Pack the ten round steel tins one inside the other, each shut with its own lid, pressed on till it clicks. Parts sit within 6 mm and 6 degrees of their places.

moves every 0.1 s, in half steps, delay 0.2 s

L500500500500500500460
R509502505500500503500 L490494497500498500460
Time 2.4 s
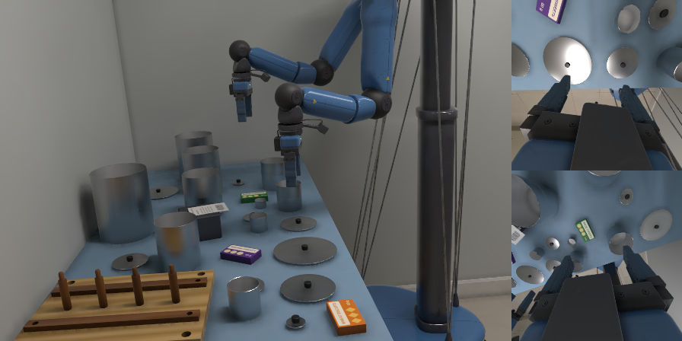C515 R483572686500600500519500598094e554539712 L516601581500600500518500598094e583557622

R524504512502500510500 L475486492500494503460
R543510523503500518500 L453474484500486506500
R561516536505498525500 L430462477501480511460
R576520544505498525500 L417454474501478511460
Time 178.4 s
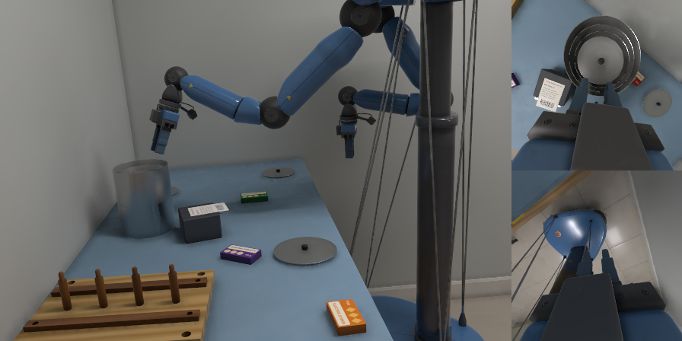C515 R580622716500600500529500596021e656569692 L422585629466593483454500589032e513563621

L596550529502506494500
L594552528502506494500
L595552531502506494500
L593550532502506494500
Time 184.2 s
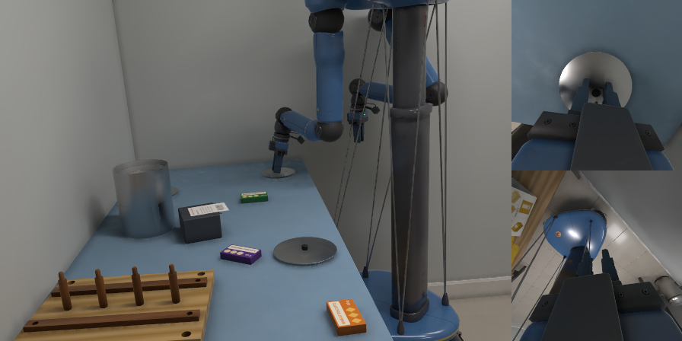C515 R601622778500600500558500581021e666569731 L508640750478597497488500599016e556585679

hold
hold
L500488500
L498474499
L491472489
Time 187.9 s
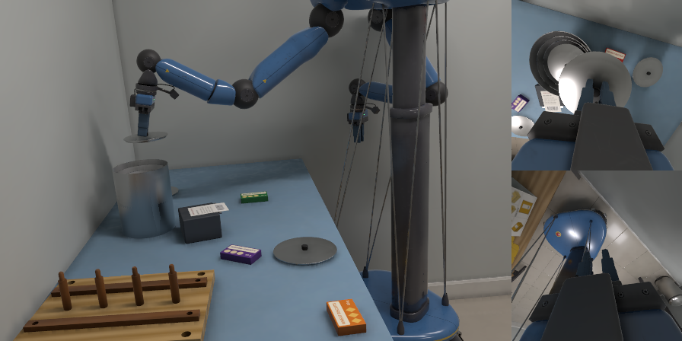C515 R601622778500600500558500581021e666569731 L398570641478598498492500600016e483544659

hold
hold
L502500501
hold
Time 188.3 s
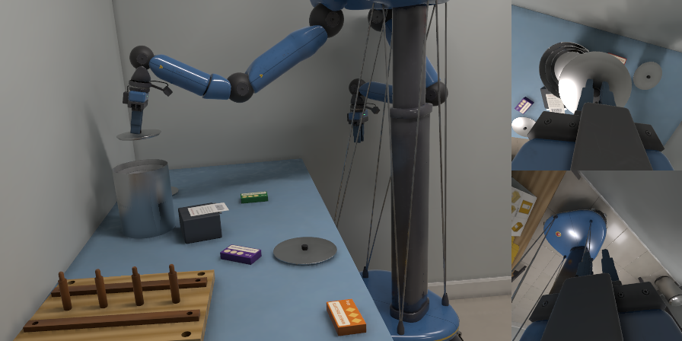C515 R601622778500600500558500581021e666569731 L396568639478597498492500600016e481541658

hold
R500504500 L500504500
R500518500e500518500 L500516500e500518500
R500534500e500536500 L502534501e500536500
R500544500e500542500 L502544501e500546500
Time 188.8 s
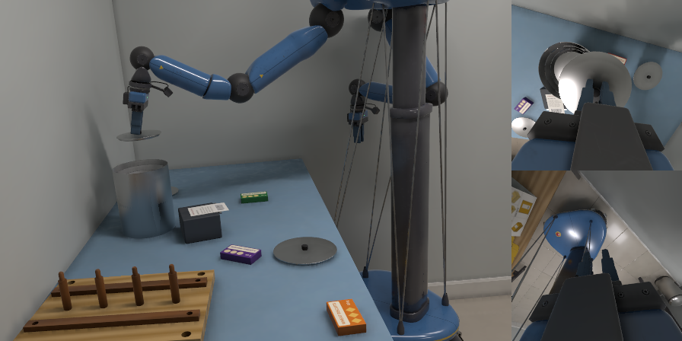C515 R601625778500600500558500581021e666570731 L396572639478597498492500600016e481543658

R500546500e500540500 L500546500e503544500
R500542500e501540498 L500542500e500542500
R503532500e500542500 L500530500e498538499
R503514500e500526500 L500512500
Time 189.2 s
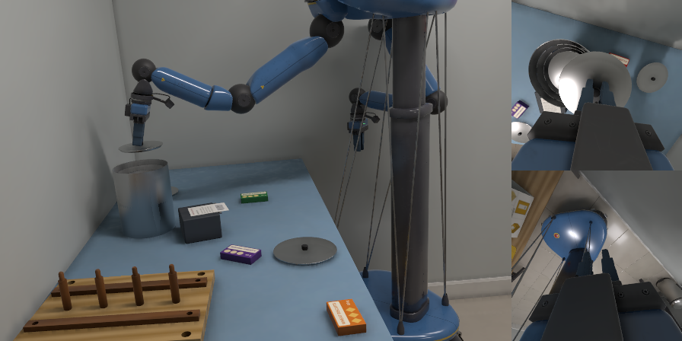C515 R601635778500600500558500581021e666580731 L396582639478598498492500600016e482553658

R500502500
hold
hold
hold
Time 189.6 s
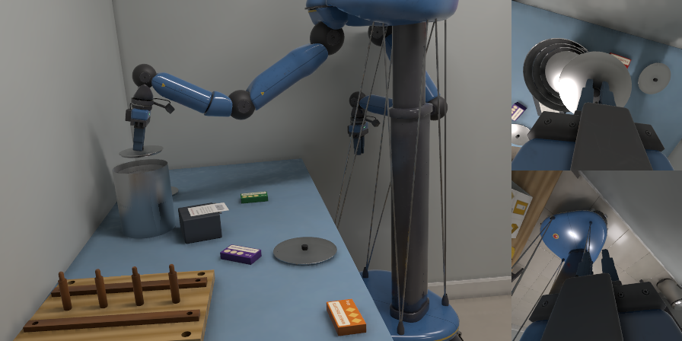C515 R601636778500600500558500581021e666583731 L396582639478597498492500600016e481555658

L503496481
L506492463
L507494446500500503500
L507500433
L507508440
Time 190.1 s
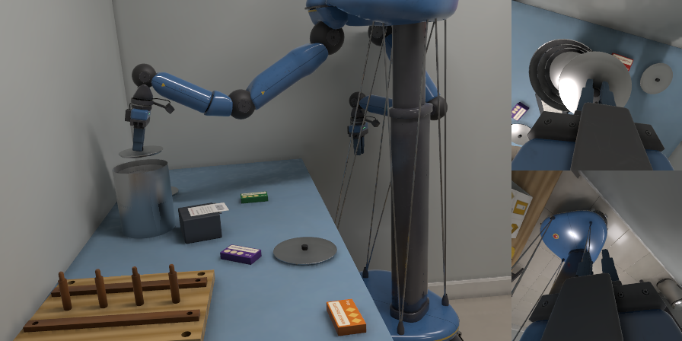C515 R601636778500600500558500581021e666583731 L397582632477597498492500600016e482554655

L505514457
L502524476499500502500
L501530490
L503536497
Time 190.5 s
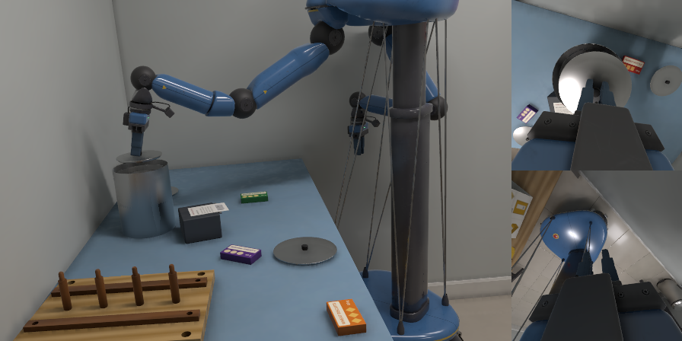C515 R601636778500600500558500581021e666583731 L398585622476597498492500600016e483554650

L501538498
L500534500
L500526500
L502520501
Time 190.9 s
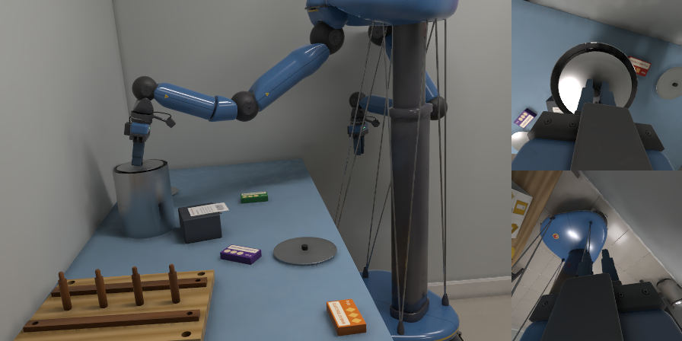C515 R601636778500600500558500581021e666583731 L398593622476597498492500600016e484556650

L502514501
L500512500
L500512500
L500514500
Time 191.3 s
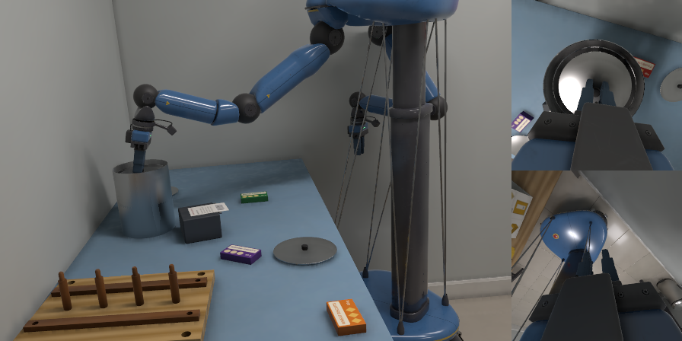C515 R601636778500600500558500581021e666583731 L398597622476597498492500600016e485558650

L500516500
L500524500
L500534500
L500546500
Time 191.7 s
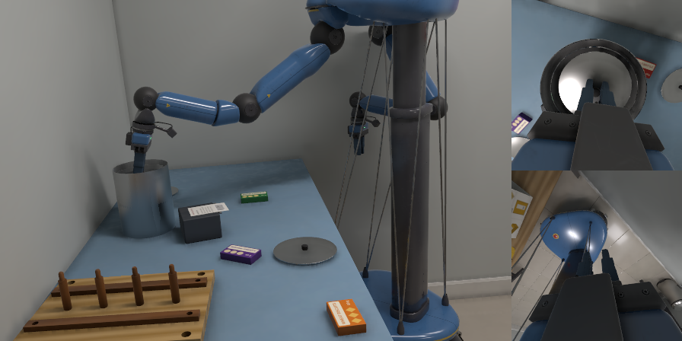C515 R601636778499600500558500581021e666583731 L398598622475597498492500600016e485558650

L500558500
L500558500
hold
hold
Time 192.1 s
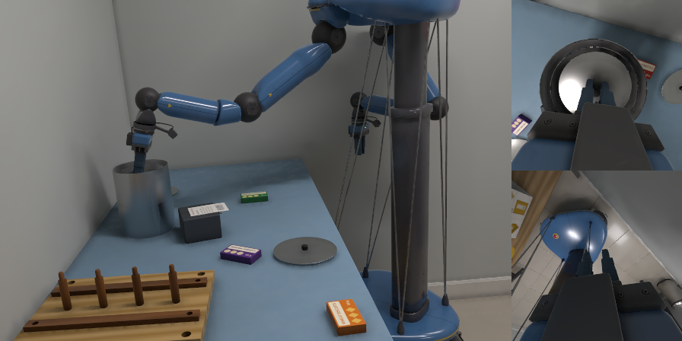C515 R602636778499600500558501581021e666583731 L398598622474596497492501600016e485558650

L500542500
L501526498
L500510500
L502496501
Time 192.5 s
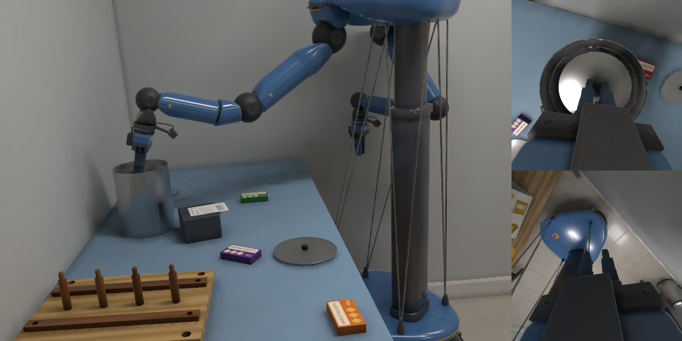C515 R602636778499600500558500581021e666583731 L398598622474597498492500600016e485558650

L502492501
hold
hold
L502496501
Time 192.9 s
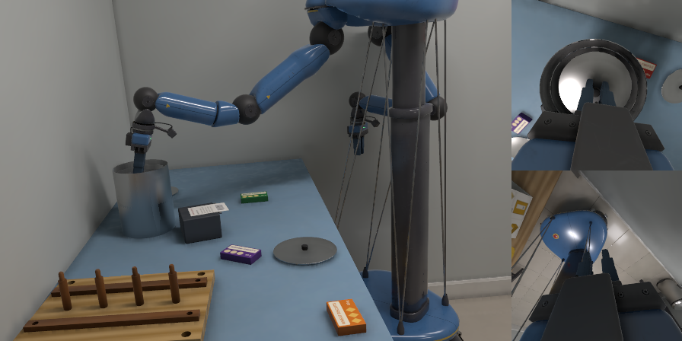C515 R601636778500600500558500581021e666583731 L398598622476597498492500600016e485558651

hold
hold
hold
L502496501500500500516
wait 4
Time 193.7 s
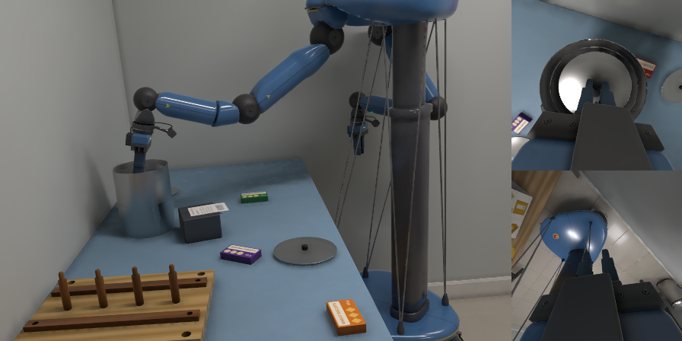C515 R601636778500600500558500581021e666583731 L398598622476597498492500600016e485558651

hold
L503500500
L501486498
L498464499
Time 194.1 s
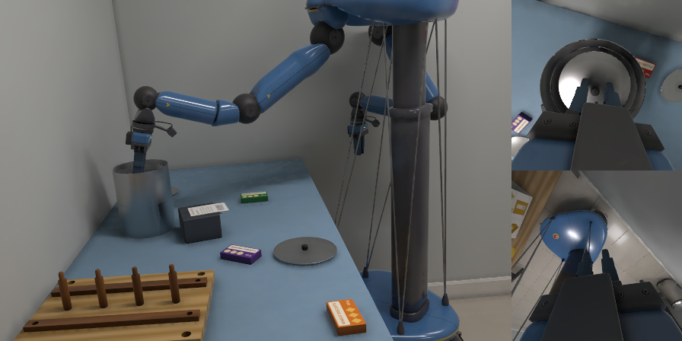C515 R601636778500600500558500581021e666583731 L398597622476597498492500600032e485558651

L500450500
L500448503
L499460517502504501500
L496476539500506503500
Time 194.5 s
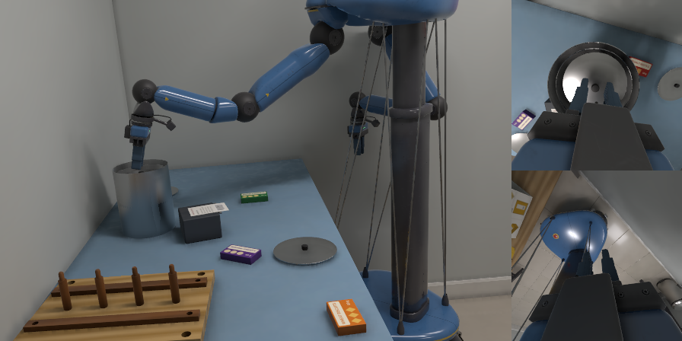C515 R601636778500600500558500581021e666583731 L398588622476597498492500600032e484555650

L493488567499508504500
L488496592499512504500
L487504602500512506500
L487510605500512506500
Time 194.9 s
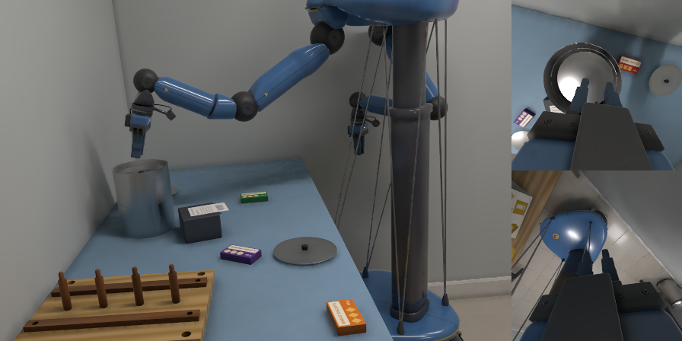C515 R601636778500600500558500581021e666583731 L397585633474596499497500600032e483558656

L485522600500512506500
L484532596502512507500
L483542594502510507500
L482550589500508506500
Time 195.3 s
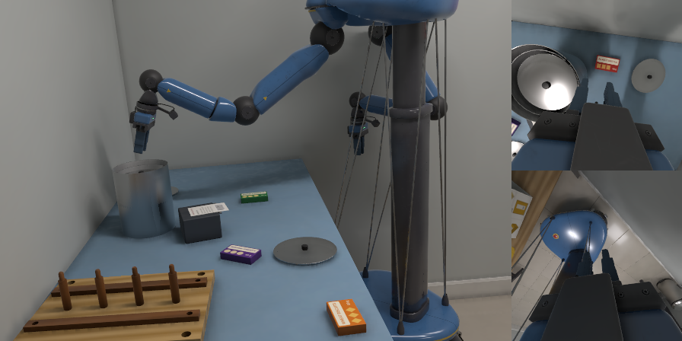C515 R601636778500600500558500581021e666583731 L393589658469595502508500600032e485563667

L483556585500508506500
L482560582500506506500
L487564581500504506500
L489564580500504506500
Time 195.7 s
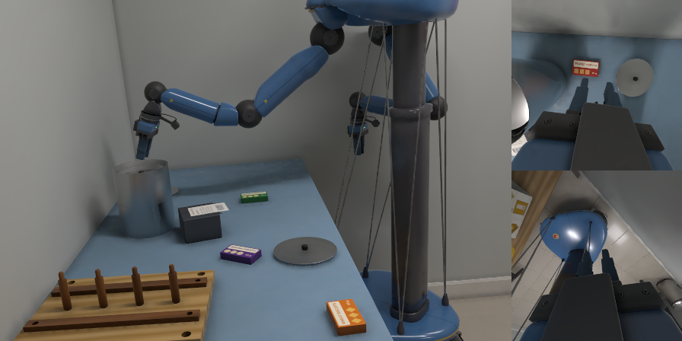C515 R601636778500600500558500581021e666583731 L389602677465594504513500599032e487567676

L494564581502502507500
L497562581
L502562578502498504500
L506562573500498506500
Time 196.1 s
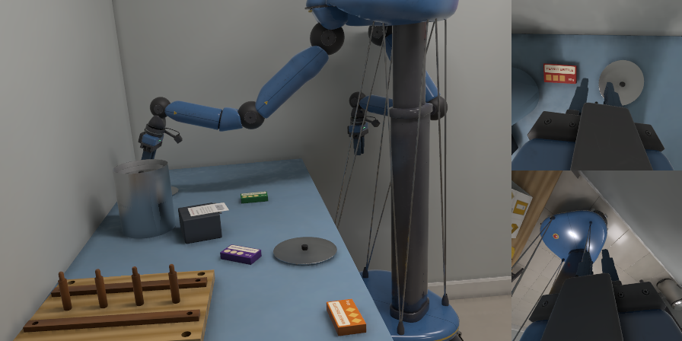C515 R601636778500600500558500581021e666583731 L388616695462592506515500599032e489569684

L509552557500498506500
L506538536
L503520518
hold
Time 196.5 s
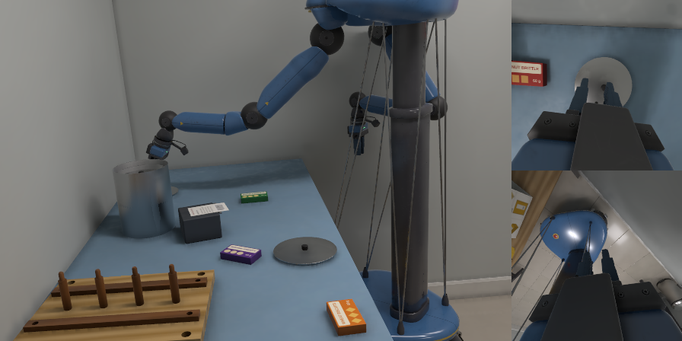C515 R601636778500600500558500581021e666583731 L389628708459591505513500599032e492570690

hold
L499510507
L500522516502500501500
L501530514
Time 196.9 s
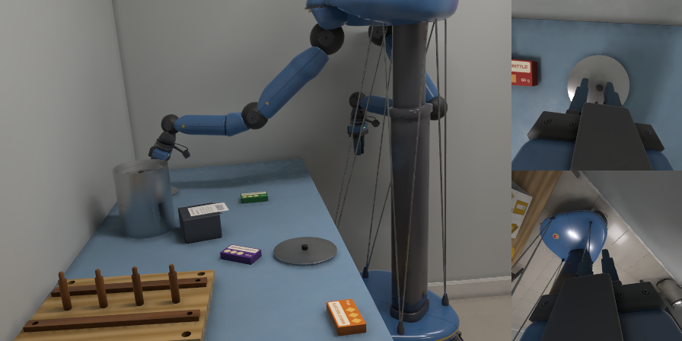C515 R601636778500600500558500581021e666583731 L389629709459591505513500599032e491570690

L501534508
L499530504
L500526500
L501520498
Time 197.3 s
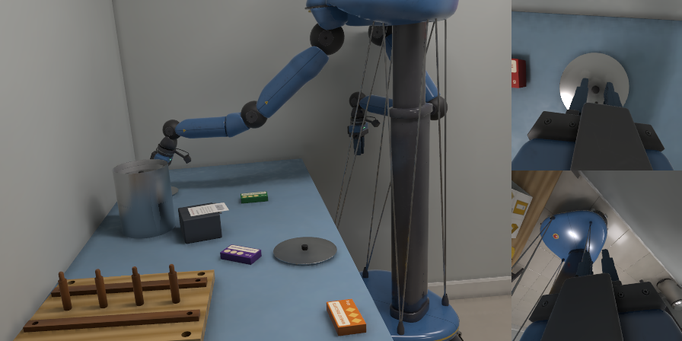C515 R601636778500600500558500581021e666583731 L389636712458591506513500599032e490569692

L500516500
hold
hold
L501502498500500500468
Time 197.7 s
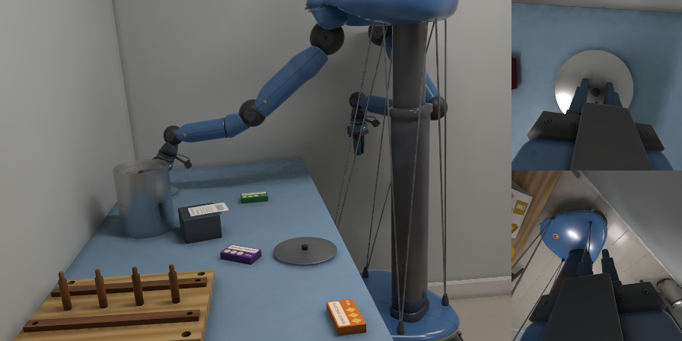C515 R601636778500600500558500581021e666583731 L389640712458591506513500599032e489568692

hold
hold
hold
hold
hold
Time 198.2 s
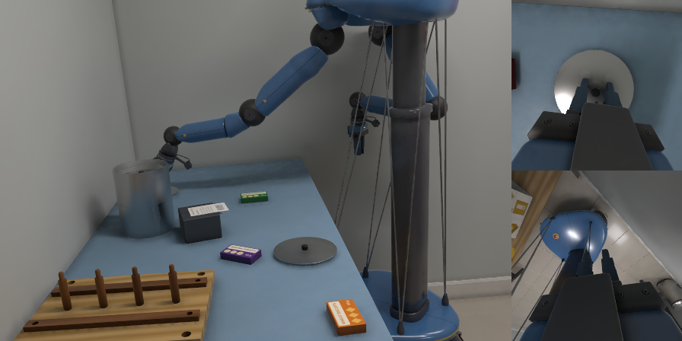C515 R601636778500600500558500581021e666583731 L389640712458591506513500599020e490568692

hold
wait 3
L500482500
L500458500
L497428500499498502500
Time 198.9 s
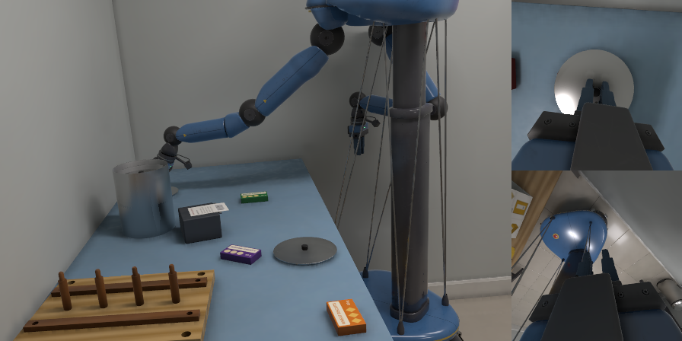C515 R601636778500600500558500581021e666583731 L389639711458591506513500599016e490569692

L498408496
L498398490500496500500
L494394482500492500500
L491396471500490500500
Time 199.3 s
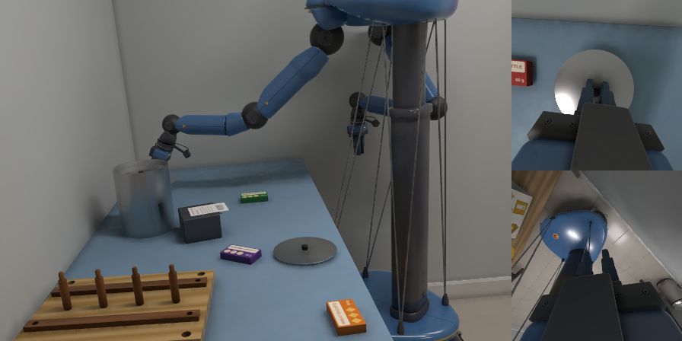C515 R601636778500600500558500581021e666583731 L389620711458590505511500599016e492570691

L485402459500486500500
L481416442500478500500
L478426427500472500500
L477442412500470500500
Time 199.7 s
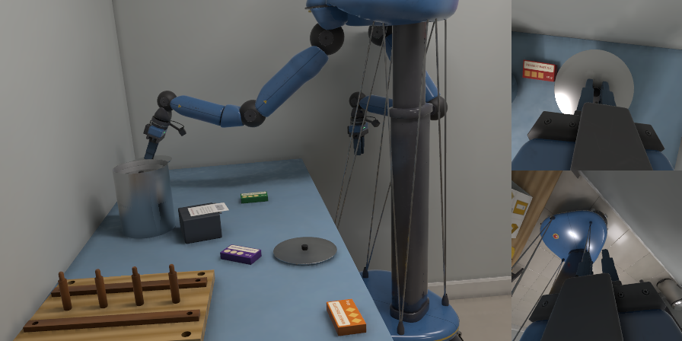C515 R601636778500600500558500581021e666583731 L386599702457590500500500600016e487566689

L479456404500468500500
L488464400500468500500
L496464397500468500500
L504466396500470500500
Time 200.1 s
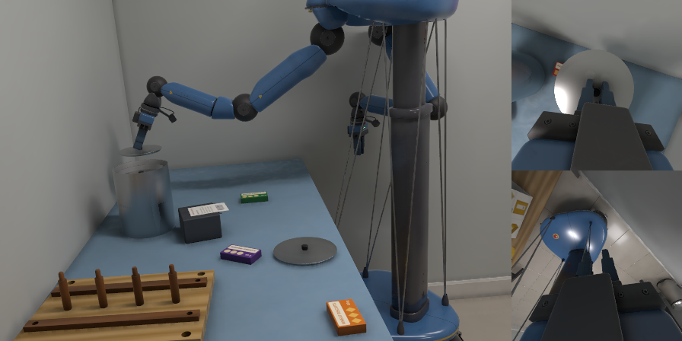C515 R601636778500600500558500581021e666583731 L382589681459591490476500597016e482560682

L509468397500474500500
L516472398500474500500
L522474398498474499500
L526476399498476499500
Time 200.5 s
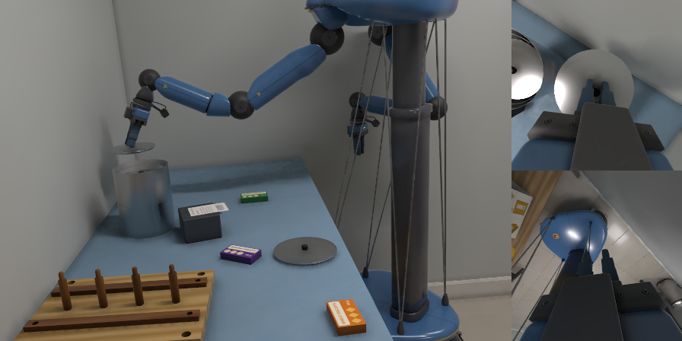C515 R601636778500600500558500581021e666583731 L383583661461591483458499591016e480558673

L525480406500476500500
L523488427500480500500
L517494452499486502500
L509498477
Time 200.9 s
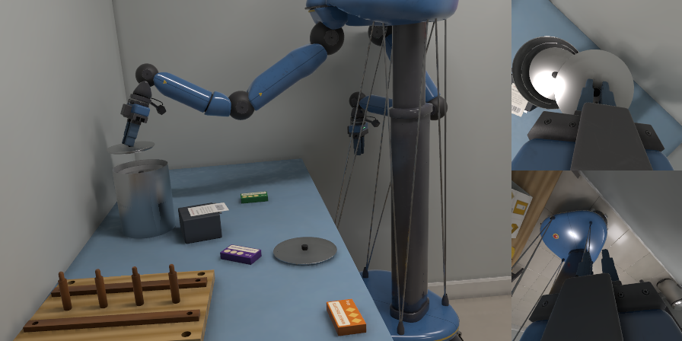C515 R601636778500600500558500581021e666583731 L388578639466591476442500581016e481557665

L504498493
hold
hold
L510504485500494500500
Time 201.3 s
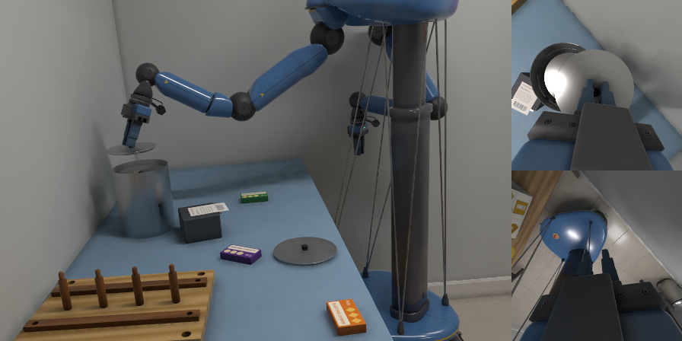C515 R601636778500600500558500581021e666583731 L390578635466590474439500579016e482558663

L521508466500486500500
L533514449501480498500
L536516442501478498500
L530518452500482500500
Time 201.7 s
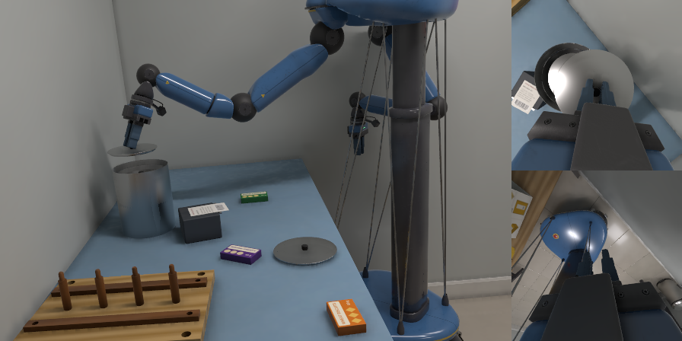C515 R601636778500600500558500581021e666583731 L394580628469591471432500573016e483559661

L520518467498486499500
L513524482498492499500
L506530492
L501530498
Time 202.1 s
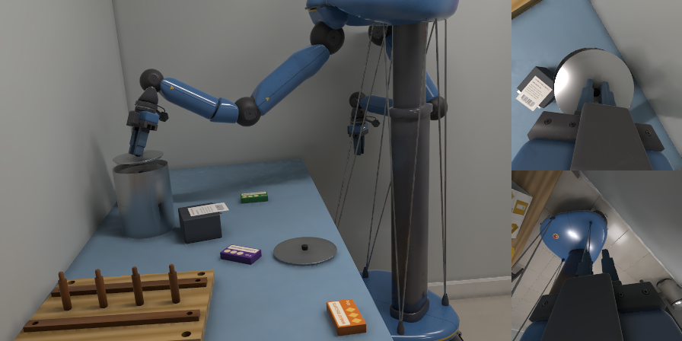C515 R601636778500600500558500581021e666583731 L399584620473591468424500565016e486562658

L500526500
L500520500
L500516500
L500512500
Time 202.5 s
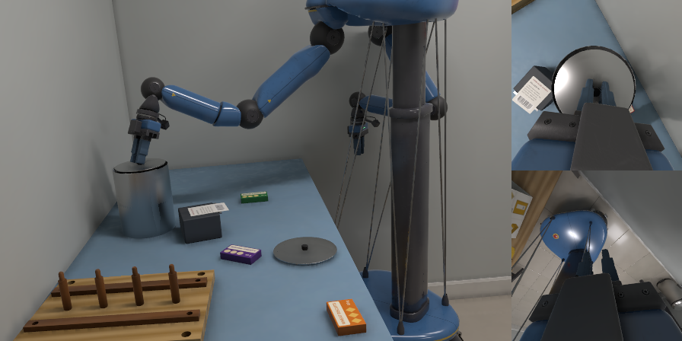C515 R601636778500600500558500581021e666583731 L399591620473591468424501565016e488564658

L502512501
L502514501
L500516500
L500522500500498500500
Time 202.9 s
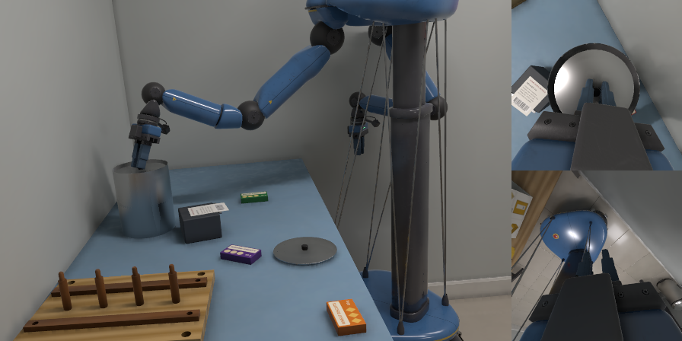C515 R601636778500600500558500581021e666583731 L399593620473591468424500565016e488565659

L500532500
L500544500501500498500
L500556500
L500556500
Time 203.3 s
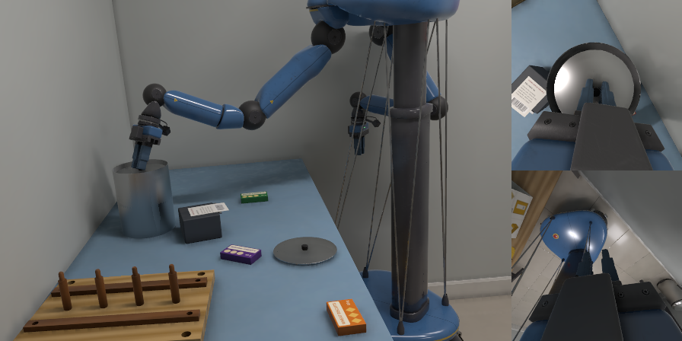C515 R602636778499600500558501581021e666583731 L399593620471590467424499565016e489566659

hold
hold
L500540500
L500524500
